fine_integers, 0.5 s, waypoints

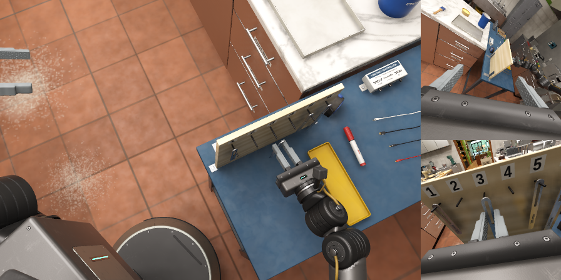R 585 -8 224, 33 91 -26, 94 -34 0, 15. L 264 477 444, 77 -51 -38, -36 -84 41, 110. Base. Camera 295 -36 1122, 19 19 -96, 70 -71 0
58498,-780,22401,-16839,-11761,-12929,1482,26358,47663,44412,22297,-1455,12898,11000,0,0,0

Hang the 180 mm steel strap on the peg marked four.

63163,-1878,22386,-16882,-11760,-12959,0,26394,47695,44390,22298,-1446,12899,11000,21,0,14
